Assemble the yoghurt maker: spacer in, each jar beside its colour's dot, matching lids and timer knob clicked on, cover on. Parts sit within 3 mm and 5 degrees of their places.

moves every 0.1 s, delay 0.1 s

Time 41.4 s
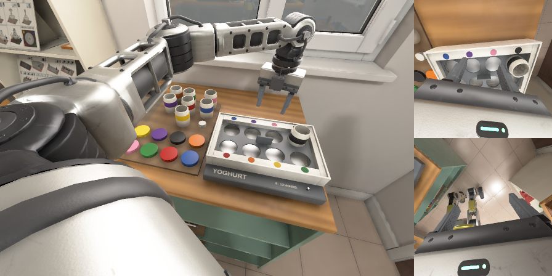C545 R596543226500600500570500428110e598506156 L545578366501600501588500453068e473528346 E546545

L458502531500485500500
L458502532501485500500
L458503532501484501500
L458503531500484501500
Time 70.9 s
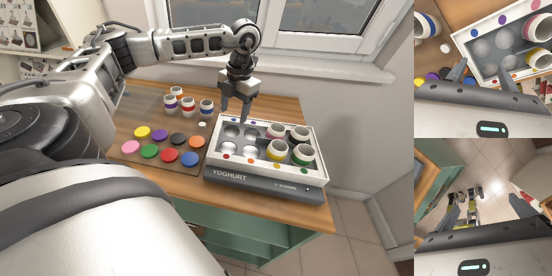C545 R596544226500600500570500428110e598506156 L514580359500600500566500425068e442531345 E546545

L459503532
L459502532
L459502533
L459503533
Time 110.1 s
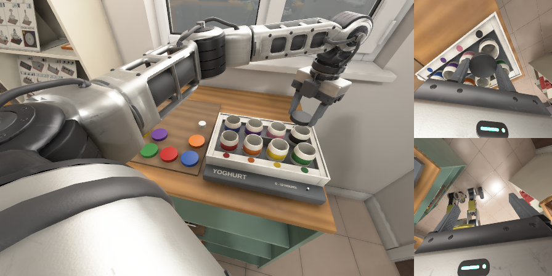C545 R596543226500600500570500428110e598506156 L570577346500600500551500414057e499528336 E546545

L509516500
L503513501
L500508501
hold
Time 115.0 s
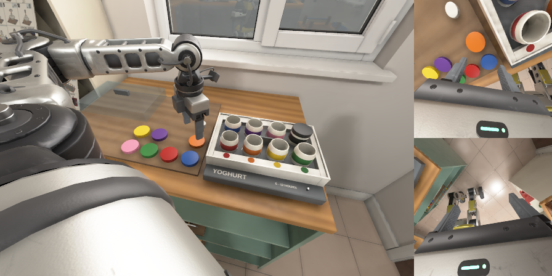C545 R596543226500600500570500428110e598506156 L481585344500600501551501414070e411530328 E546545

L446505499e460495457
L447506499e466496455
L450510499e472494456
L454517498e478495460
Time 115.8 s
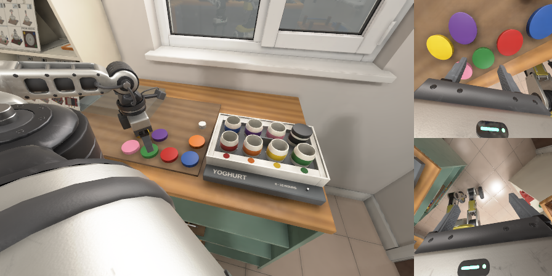C545 R596543226500600500570500428110e598506156 L448600343500600500551500414070e392526302 E546545

L500508500
L500502500500500500500
hold
L500499500
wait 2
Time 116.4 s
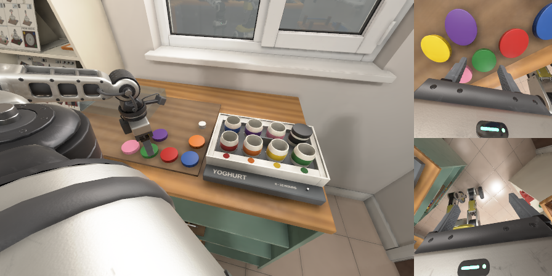C545 R596543226500600500570500428110e598506156 L448602343500600500551500414070e392526302 E546545

hold
L501504500
L501508499
L501512499
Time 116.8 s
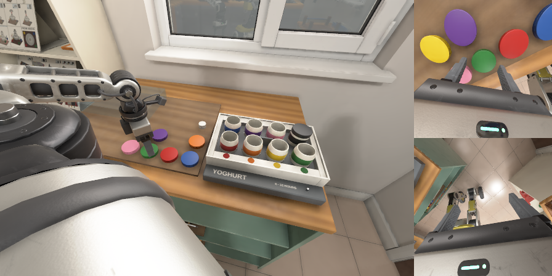C545 R596543226500600500570500428110e598506156 L448604343500600500551500414070e393526303 E546545

L501513500
L500511500
L500507500
hold
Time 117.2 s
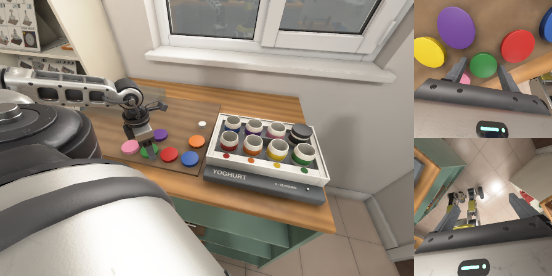C545 R596543226500600500570500428110e598506156 L448609343500600500551500414070e394526305 E546545

hold
L500500500500500500476
hold
hold
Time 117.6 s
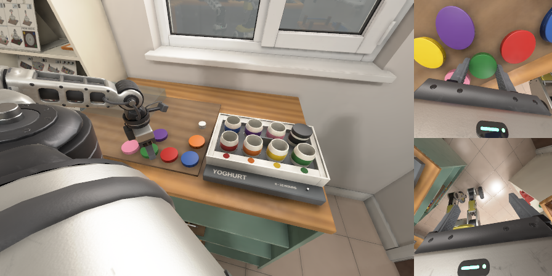C545 R596543226500600500570500428110e598506156 L448609343500600500551500414057e394526305 E546545

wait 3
L500493500
L501484500
L505471499e497503493
L511461498e497505495
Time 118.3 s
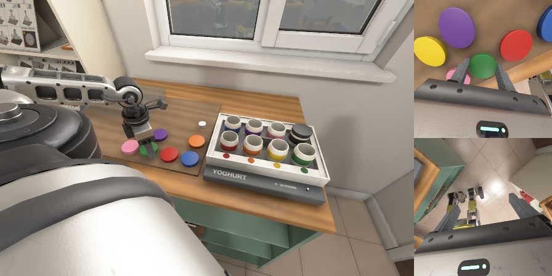C545 R596543226500600500570500428110e598506156 L449604343500600500551500414057e393526303 E546545

L523462497
L536468495
L547479494
L551489493
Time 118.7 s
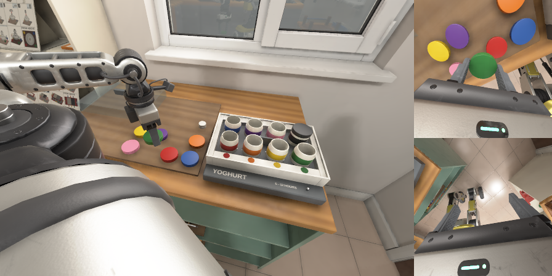C545 R596543226500600500570500428110e598506156 L461588341500600501551501414057e398528313 E546545

L552493493
L553494493
L553495493
L553494493
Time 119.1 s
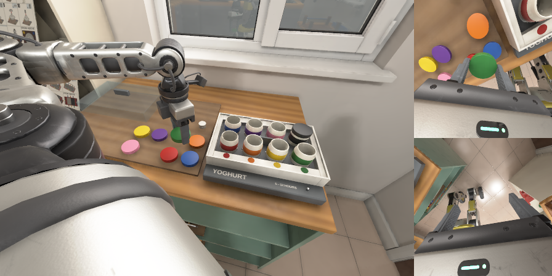C545 R596543226500600500570500428110e598506156 L484585338500600500551500414057e416531332 E546545

L553494493
L552494492
L552494493e555499521
L553494493e556497516
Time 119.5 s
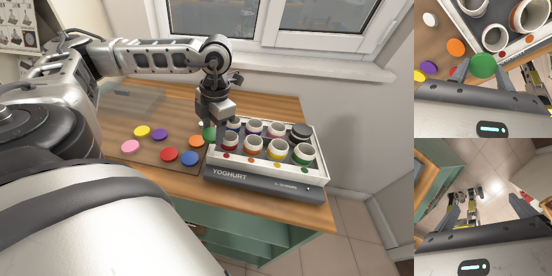C545 R596543226500600500570500428110e598506156 L508582334499600500551500414057e440532344 E546545

L553494493e555497511
L552495493
L552494493
L553494493
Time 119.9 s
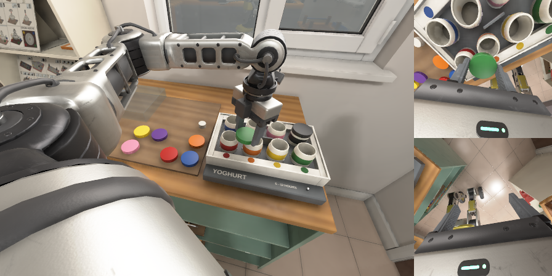C545 R596543226500600500570500428110e598506156 L528580332499600500551500414057e458531347 E546545

L553494493
L552494493
L550494494
L546496494
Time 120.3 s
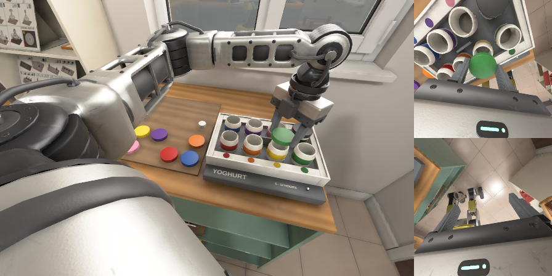C545 R596543226500600500570500428110e598506156 L554577328499600500551500414057e487530342 E546545

L534505496
L522514498
L510517500
L503514500
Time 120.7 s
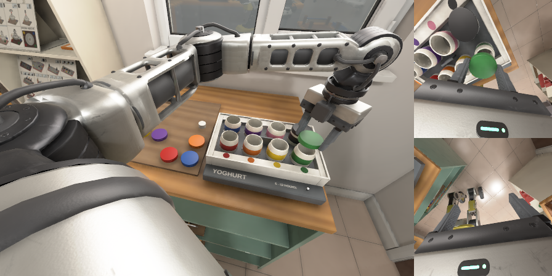C545 R596543226500600500570500428110e598506156 L567579326500600500551500414057e496530338 E546545

L500508500
hold
hold
hold
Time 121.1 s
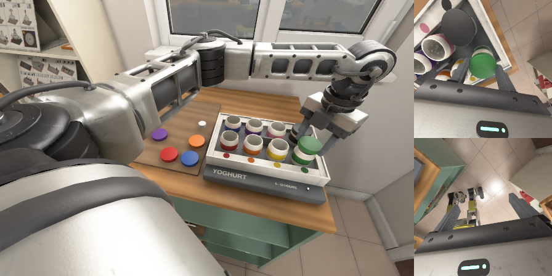C545 R596543226500600500570500428110e598506156 L568583326500600500551500414057e497532338 E546545

hold
L500504501
L500509501
L500513501
L500514500
L500513500
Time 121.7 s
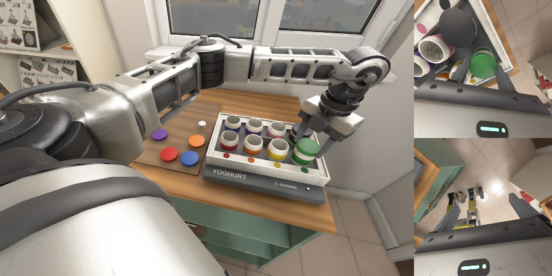C545 R596543226500600500570500428110e598506156 L568587326500600500551500414057e497535338 E546545

L499512500
L499512500
hold
hold
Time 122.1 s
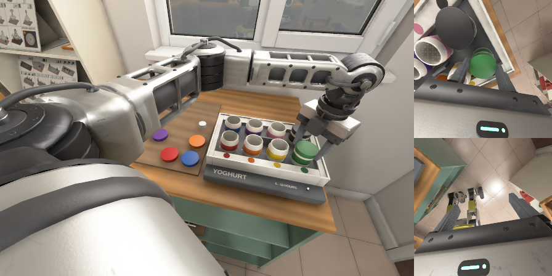C545 R596543226500600500570500428110e598506156 L568588327501600500551500414057e497535338 E546545

hold
L499505501
L500498501
L500497501
L500497500
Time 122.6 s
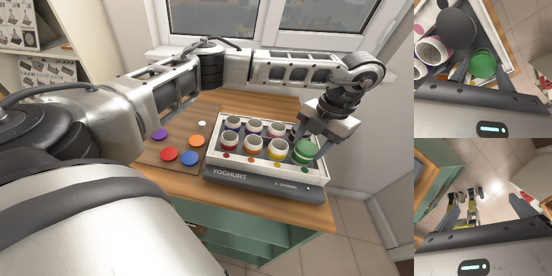C545 R596543226500600500570500428110e598506156 L568587327500600500551500414057e496534338 E546545

hold
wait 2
L500501499
L500502499500500500510
L500502499500500500509
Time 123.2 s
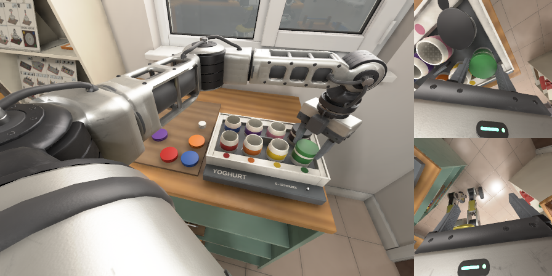C545 R596543226500600500570500428110e598506156 L568587326500600500551500414057e497534338 E546545

hold
hold
L500499500
L499493500
L498486500
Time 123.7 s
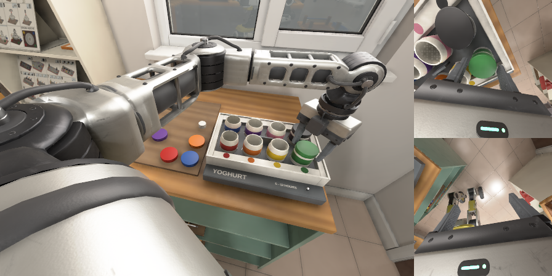C545 R596543226500600500570500428110e598506156 L568587326500600500551500414066e497534338 E546545

L492479501
L483477503
L468486505
L455498507500500500504
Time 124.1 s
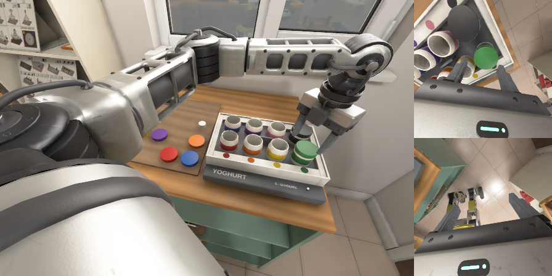C545 R596543226500600500570500428110e598506156 L562579327500600500551500414066e489531342 E546545

L449504508
L447506508
L446506508
L446506508
